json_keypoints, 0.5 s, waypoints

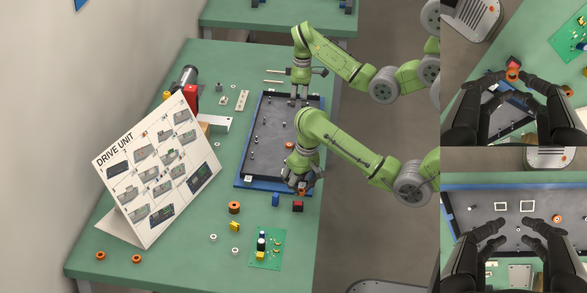R 472 -339 119, 0 1 -100, -2 100 1, 27, tips 18 -21 147, 18 22 147, -18 21 146, -18 -21 146. L 430 69 86, 10 -9 -99, 75 66 2, 17, tips 18 14 146, 18 -19 147, -18 -6 143, -18 6 143. Base. Camera 356 1403 1246, 18 -77 -61, -98 -21 -2
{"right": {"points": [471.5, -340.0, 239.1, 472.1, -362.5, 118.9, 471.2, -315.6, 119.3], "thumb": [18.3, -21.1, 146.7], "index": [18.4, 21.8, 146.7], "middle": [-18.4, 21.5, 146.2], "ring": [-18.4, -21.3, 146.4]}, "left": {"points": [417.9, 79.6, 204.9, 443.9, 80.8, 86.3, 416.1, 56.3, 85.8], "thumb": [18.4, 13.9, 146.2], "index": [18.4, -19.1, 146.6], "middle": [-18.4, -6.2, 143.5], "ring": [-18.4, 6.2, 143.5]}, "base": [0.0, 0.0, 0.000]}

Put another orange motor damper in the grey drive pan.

{"right": {"points": [471.3, -340.7, 238.9, 472.0, -363.3, 118.7, 471.1, -316.2, 119.1], "thumb": [18.8, -21.4, 146.9], "index": [18.4, 22.6, 147.2], "middle": [-18.4, 21.8, 146.3], "ring": [-18.4, -21.6, 146.5]}, "left": {"points": [474.6, -91.3, 199.8, 495.1, -95.3, 81.1, 478.0, -110.1, 80.8], "thumb": [18.4, 4.8, 142.4], "index": [18.4, -4.1, 141.6], "middle": [-18.4, -0.5, 141.0], "ring": [-18.4, 0.5, 141.0]}, "base": [0.1, 0.0, 0.000]}
